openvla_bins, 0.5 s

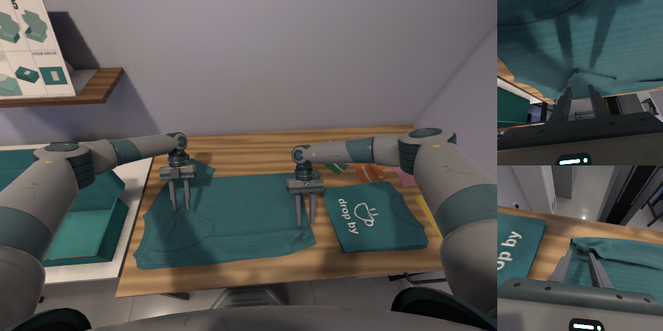R 219 215 757, 6 99 12, -100 6 -5, 40. L -268 165 783, 5 99 12, 100 -6 5, 40. Base. Head -3 52. Camera 1582, 0 -61 -79

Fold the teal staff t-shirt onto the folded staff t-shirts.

124 71 129 178 126 130 81 124 74 126 176 126 130 80 128 128 128 128 128
